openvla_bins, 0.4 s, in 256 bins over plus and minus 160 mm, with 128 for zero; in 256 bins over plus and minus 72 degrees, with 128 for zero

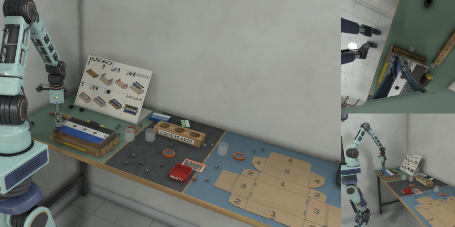R -538 41 1740, -9 89 45, -22 -46 86, 9. Base. Camera 962, 9 -89 -45

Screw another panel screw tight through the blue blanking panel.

127 128 128 120 201 165 0 128 128 128
